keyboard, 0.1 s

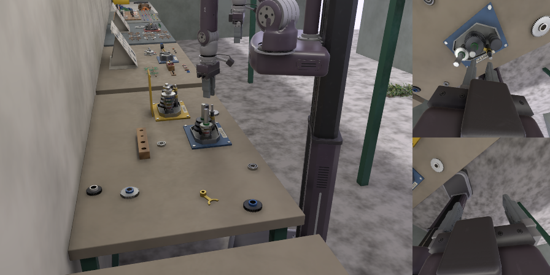R 150 337 1836, 0 100 0, 18 1 98, 94. L 4 471 1410, 0 100 0, 51 0 86, 24. Base. Camera 648, -1 43 90, 100 1 0

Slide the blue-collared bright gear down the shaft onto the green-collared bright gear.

L> a12 f1 s21 q1
